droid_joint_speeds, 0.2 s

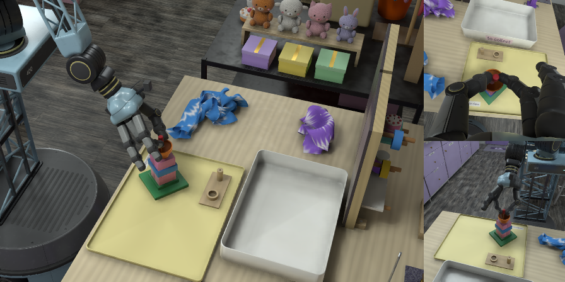R joints 41 22 15 136 148 22 -86, 640 -216 960, 69 -5 -72, 1 -100 7, 9, tips 0 -16 176, 30 95 177, 0 17 178, -30 99 175. Torso joints 482. Base. Camera 1040 -1297 2029, -17 71 -69, 97 25 2

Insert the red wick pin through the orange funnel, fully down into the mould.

[0.00, 0.00, 0.00, 0.00, 0.00, 0.00, 0.00, 0.93, 0.000, -0.008, 0.003, 0.000, 0.000, 0.000, 0.000, 0.013, 0.005, 0.000, 0.000, 0.000, 0.000, 0.000, 0.000, 0.00]
